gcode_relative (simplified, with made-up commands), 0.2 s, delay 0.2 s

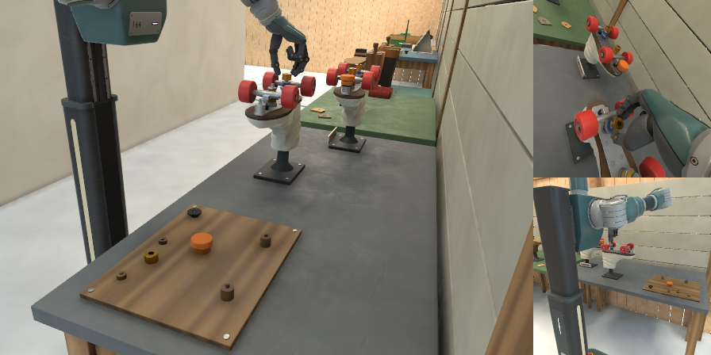R 478 106 1042, 0 0 -100, 76 65 0, 31, tips 15 24 124, 24 70 125, 7 70 125, -10 41 66, -21 39 59. Base. Camera 815 -921 1199, -32 86 -40, 93 36 5

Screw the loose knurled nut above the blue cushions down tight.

G91 G1 X0.3 Y-0.1 Z0.4 A-0.3 B-0.4 C14.9 S31.1
